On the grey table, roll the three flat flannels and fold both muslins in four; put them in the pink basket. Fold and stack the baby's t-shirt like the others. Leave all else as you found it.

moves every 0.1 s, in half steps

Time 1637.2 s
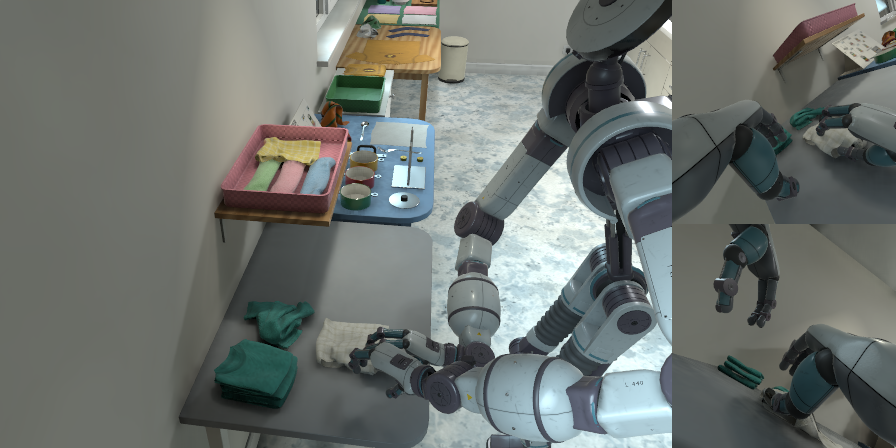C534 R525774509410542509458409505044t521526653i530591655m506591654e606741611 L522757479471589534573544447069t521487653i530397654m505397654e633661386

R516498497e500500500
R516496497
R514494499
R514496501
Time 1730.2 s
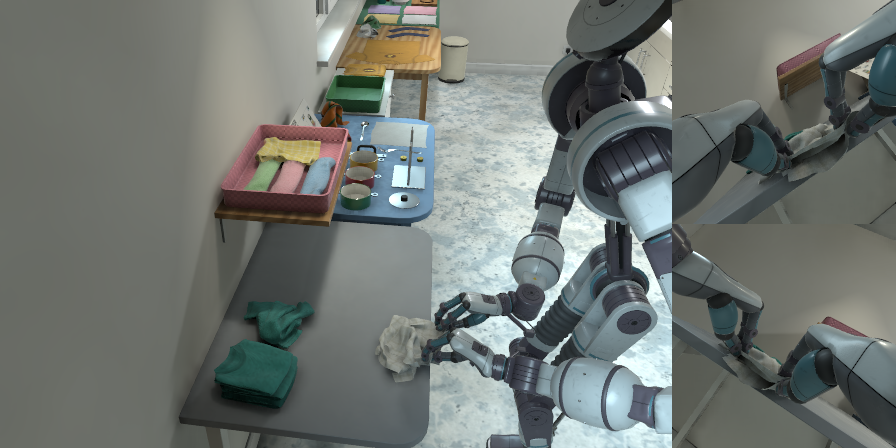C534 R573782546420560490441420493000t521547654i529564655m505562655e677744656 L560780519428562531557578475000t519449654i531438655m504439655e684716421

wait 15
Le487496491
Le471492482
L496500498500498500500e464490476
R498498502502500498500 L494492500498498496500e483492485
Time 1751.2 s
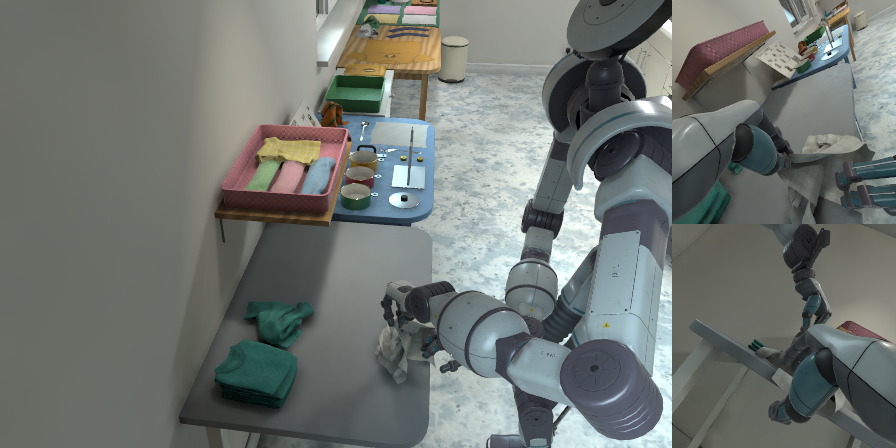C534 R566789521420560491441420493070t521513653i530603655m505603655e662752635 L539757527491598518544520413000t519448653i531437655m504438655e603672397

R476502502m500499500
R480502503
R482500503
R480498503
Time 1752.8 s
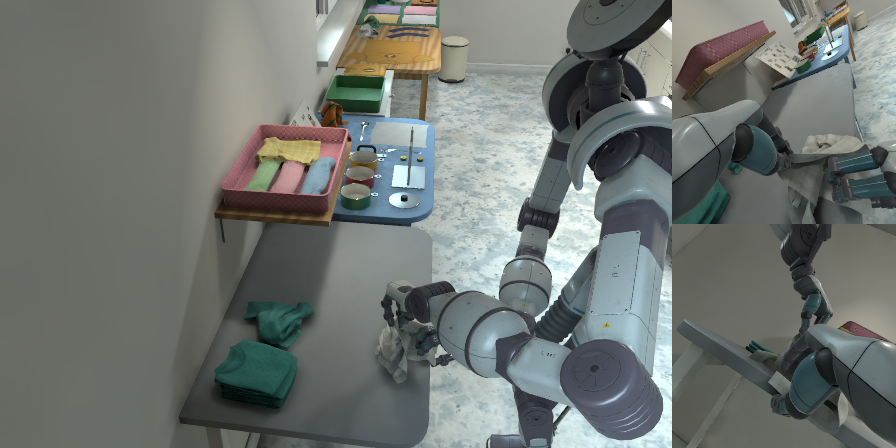C534 R561786522420560491441420493047t522524653i530591654m505593654e659752636 L539757527491598518544520413000t519448653i531437655m504438655e603672397

R506492500t500502500i500498500
R504492500t500510499i500493499m500497499
R504492500t500501500i500499500m500499500
R504494500t500499500i500502500
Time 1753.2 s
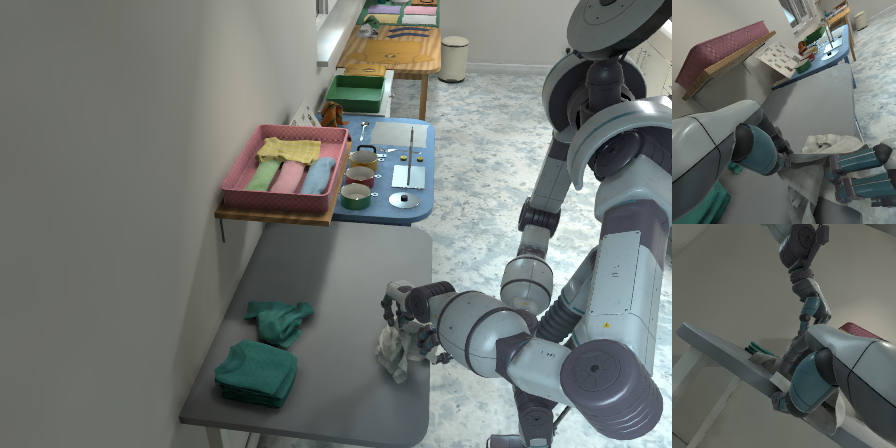C534 R562784522420560491441420493039t522529653i530587654m505590654e660752636 L539757527491598518544520413000t519448653i531437655m504438655e603672397

R502496500
hold
hold
Rt500502500i500498500m500497500
Rt500503500m500498500
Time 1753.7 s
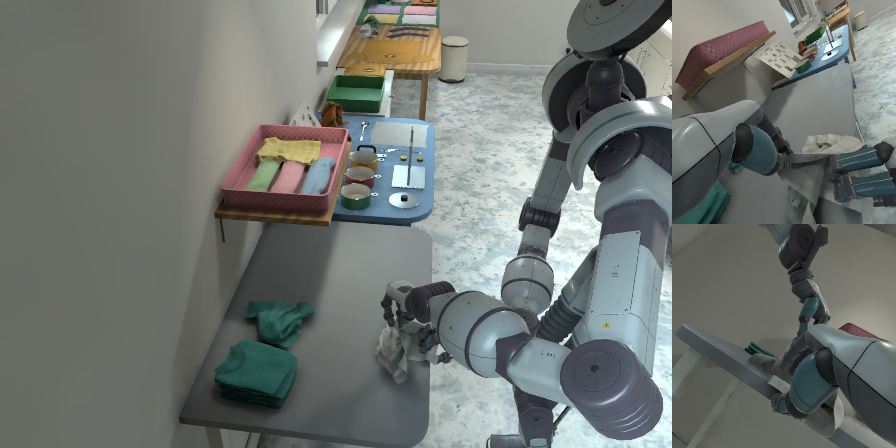C534 R562784522420560491441420493043t522526653i530590654m505590655e660752637 L539757527491598518544520413000t519448653i531437655m504438655e603672397

Rt500499500i500501500m500499500
Rt499500500i500499500m500499500
Rt500508499i500494499m500496499
R502500500t500501500i500499500m500498500
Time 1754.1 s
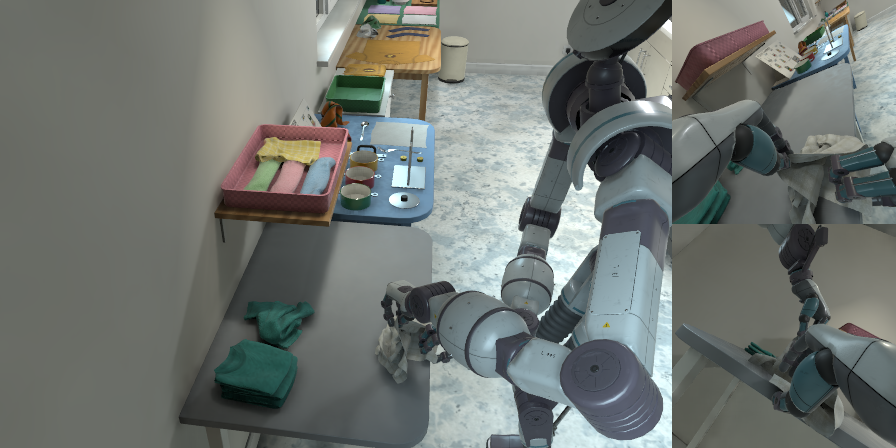C534 R562784522420560491441420493034t521531653i530585654m506586654e660752637 L539757527491598518544520413000t519448653i531437655m504438655e603672397

hold
Rt501508498i500495499m500497499
Rt500500501i500499500m500499500
Rt500503500i500498500m500498500
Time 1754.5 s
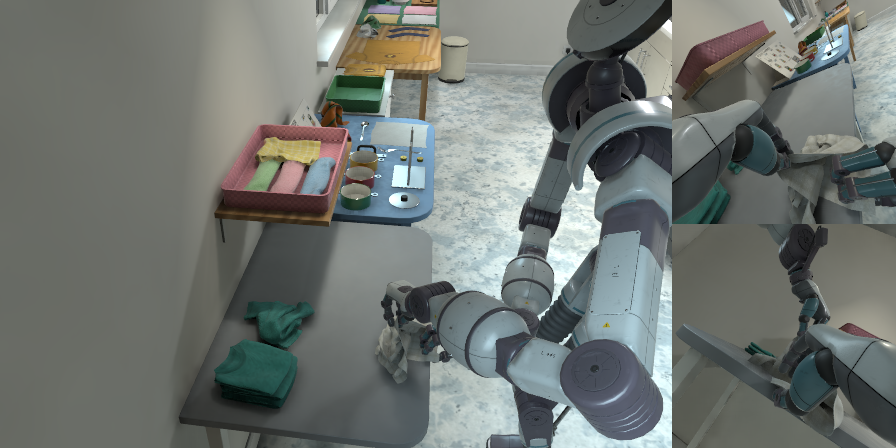C534 R563784522420560491441420493031t522533653i530584654m506585654e661752637 L539757527491598518544520413000t519448653i531437655m504438655e603672397

R500500502t499496501i500503501m500501501
R502500502t500501500i500499500m500498500
R504498502t500503500i500496500m500495500
R504498500
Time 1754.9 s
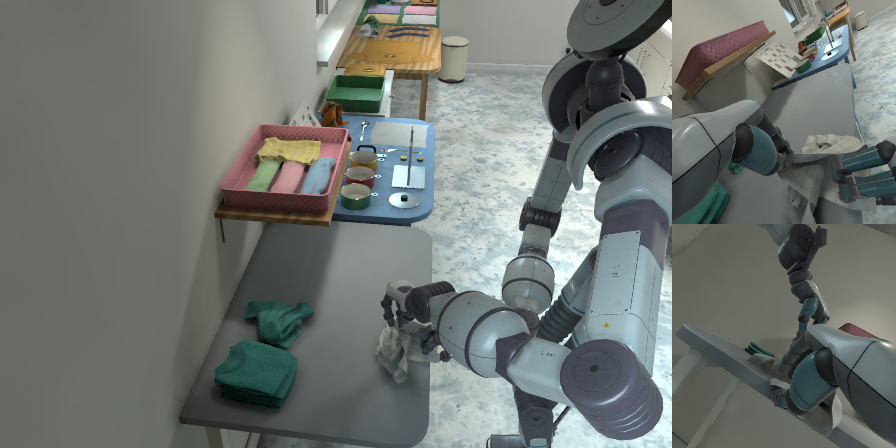C534 R563783522420560491441420493028t522534653i530583654m506581654e661752637 L539757527491598518544520413000t519448653i531437655m504438655e603672397

R504500500t500503500i500497500m500495500
Rt500503500i500497500
R504500500i500497500m500496500
Rt499503500i500496500
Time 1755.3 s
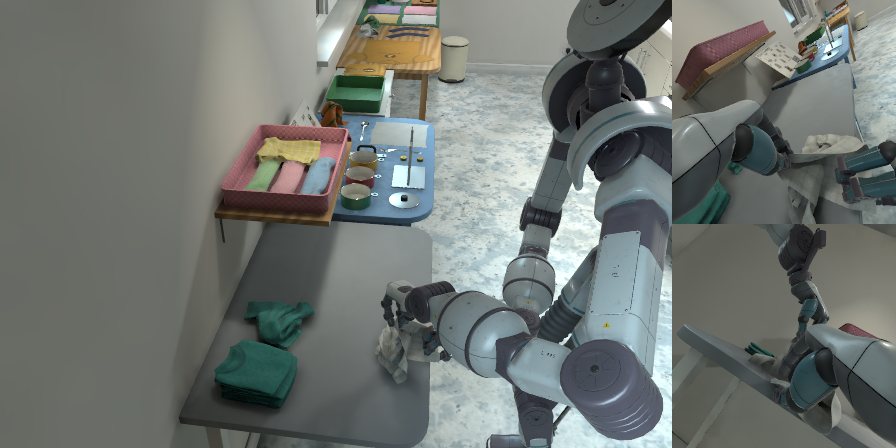C534 R564783522420560491441420493020t522537653i530579654m506577654e661752637 L539757527491598518544520413000t519448653i531437655m504438655e603672397

R504500502t499503500i500496500m500496500
R504500502t500503500i500496500m500495500
R504502500t500503500i500496500m500495500
R504502500t500503500i500496500m500495500
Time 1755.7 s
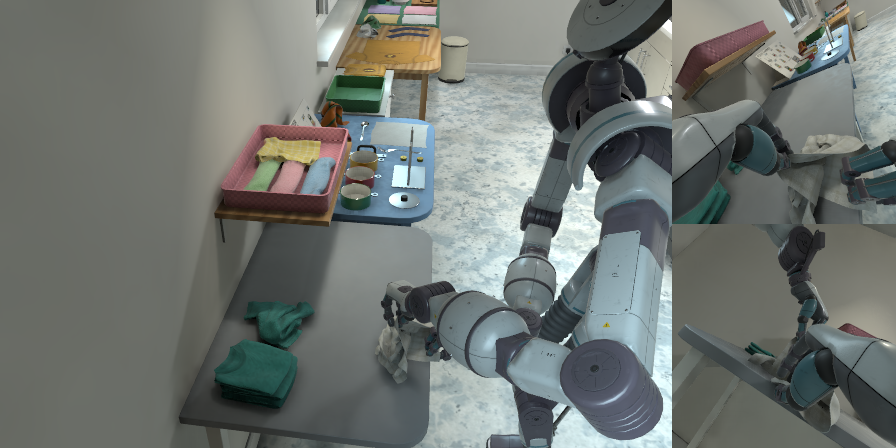C534 R565784522420560491441420493011t521541653i530574654m506571654e662752637 L539757527491598518544520413000t519448653i531437655m504438655e603672397

Rt500503500i500496500m500495500
R502502502t500503500i500496500m500495500
Rt500504500i500496500m500495500
Ri500496500m500495500
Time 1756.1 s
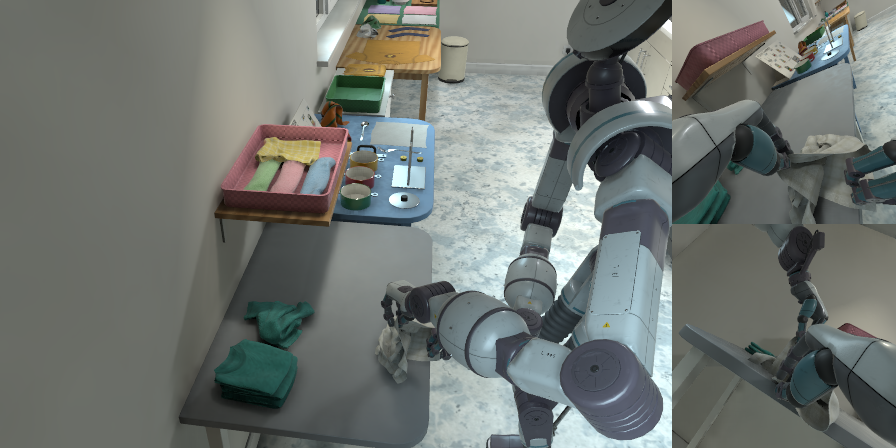C534 R565784522420560491441420493001t522545653i530569654m506564655e662752637 L539757527491598518544520413000t519448653i531437655m504438655e603672397

Rt500504500i500496500m500495500
Rt500504500i500495500
Rt500504500i500495500
Rt500505500i500494499
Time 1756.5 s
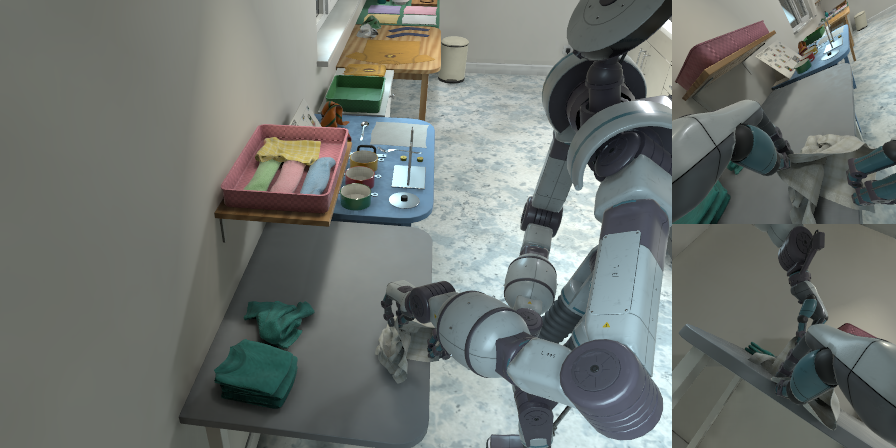C534 R565784522420560491441420493000t522546654i530566656m506561655e662752637 L539757527491598518544520413000t519448653i531437655m504438655e603672397

Rt500506500
Rt500506498i500494498m500498499
Rt501519494i499485495m501494497
Rt503530488i498478491m501491495
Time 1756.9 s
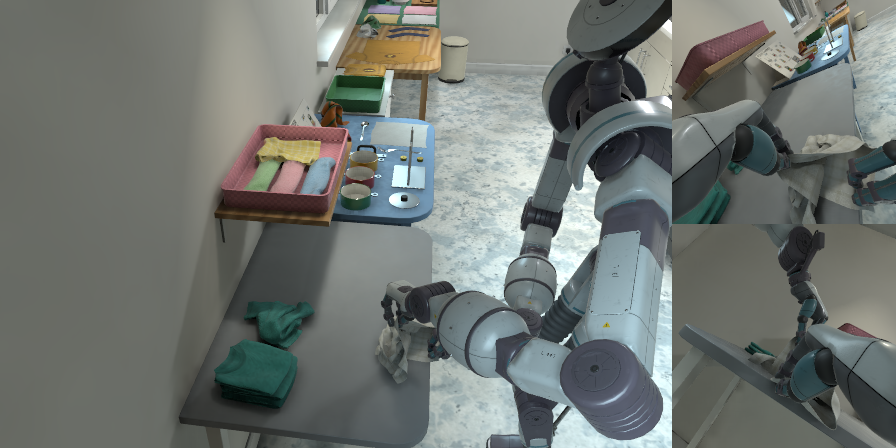C534 R565784522420560491441420493000t521547654i531564656m506560654e662752637 L539757527491598518544520413000t519448653i531437655m504438655e603672397

Rt504535485i498475489m501490494
hold
hold
hold
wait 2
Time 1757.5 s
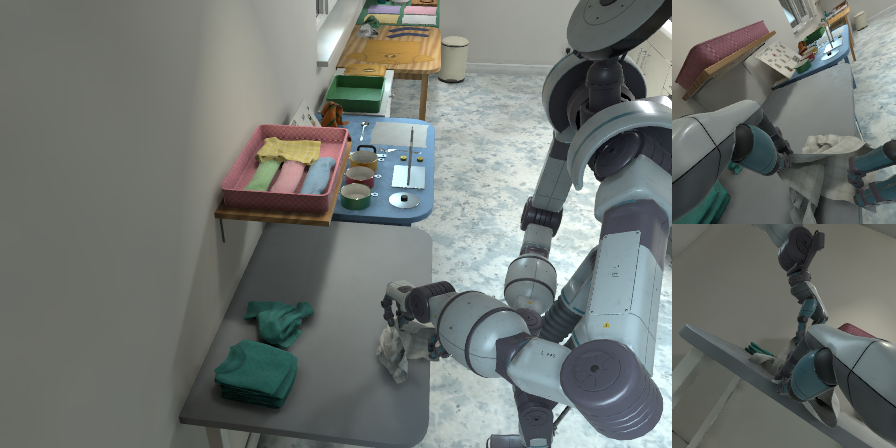C534 R565784522420560491441420493000t519550653i531563655m504559654e662752637 L539757527491598518544520413000t519448653i531437655m504438655e603672397

R498488504502492494500 L494492500498504500500
R498474506503486488500 L488486503496510498500
R497464510503482484500 L484480503496512498500
R499464510501482484500e485484547 L486482505496512496500
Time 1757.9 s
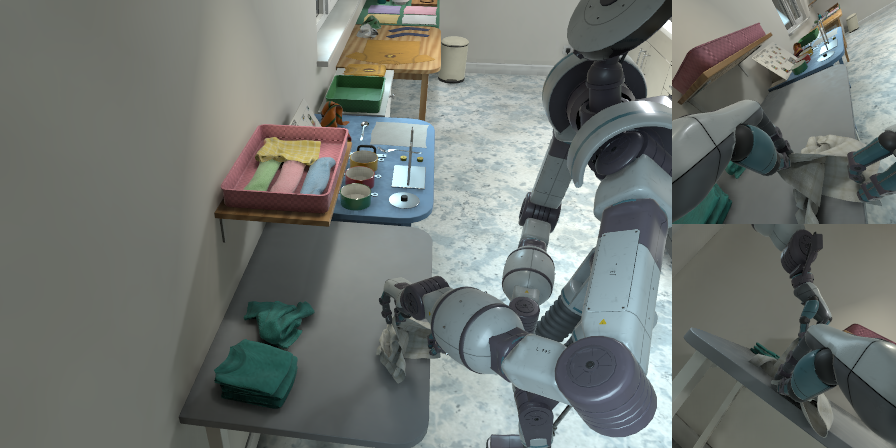C534 R565780523426565486436424487000t519550653i531563655m504559654e662750643 L537755527492598517540519410000t519448653i531437655m504438655e600670398

R499462510503482484500e477482550 L484478503494512496500
R498460506505480484500 L482472503494514496500
R496456504507478483500 L480470503494514498500
R496456506507478483500 L478472506494514498500
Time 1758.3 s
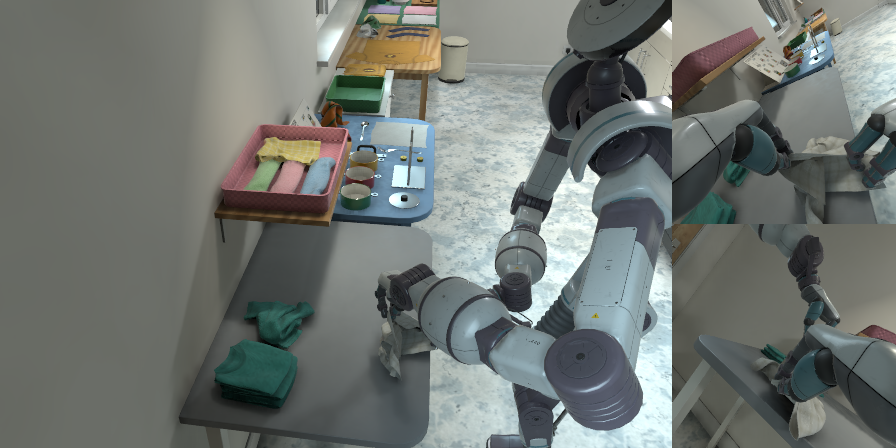C534 R565772524436574479431433475000t519550653i531563655m504560654e656746653 L534750527495599514532514406000t519448653i531437655m504438655e596668399

R496454506505478484500 L478472506494514496500
R498460504505480484500 L478472504494512496500
R498474502503486488500 L486482503496508498500
hold
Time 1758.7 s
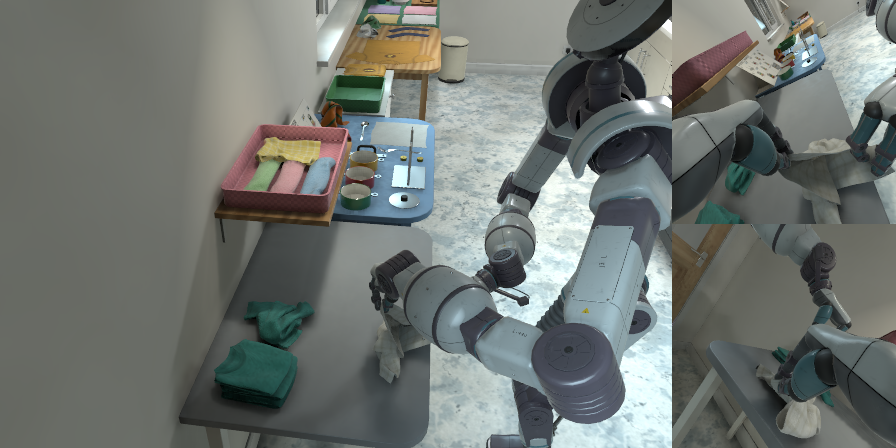C534 R565765525447581474428441463000t519550653i531563655m504560654e648742660 L530745528498599510524510403000t519448653i531437655m504438655e591668402

hold
hold
hold
hold
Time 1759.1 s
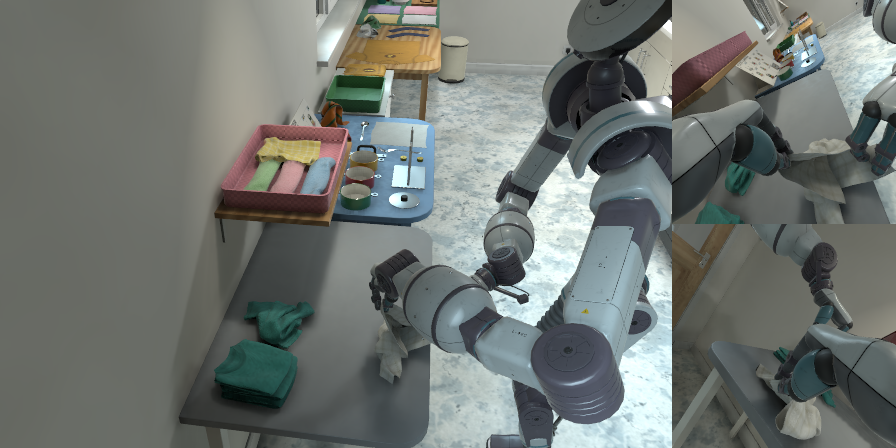C534 R565765525448581473428441463000t519550653i531563655m504560654e647742660 L531745528498599510524510403000t519448653i531437655m504438655e591668402

hold
hold
hold
hold
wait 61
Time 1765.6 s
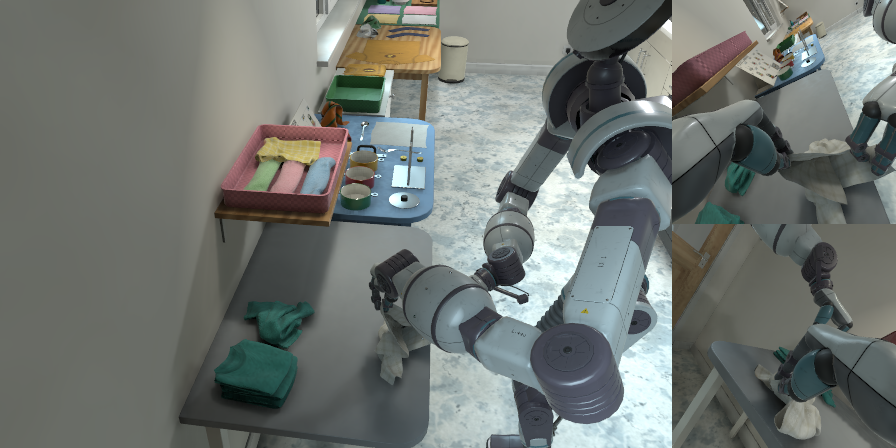C534 R565765525448581473428441463000t518550653i531563655m504560654e647742660 L530745528498599510524510403000t519448653i531437655m504438655e591668402

R496476502504492496500e459484517 L490484501498504500500
R490450503509482489500 L480468503498508500500
R484434505511476487500 L472458506498510500500
R488440503511474485500 L474464508496510498500
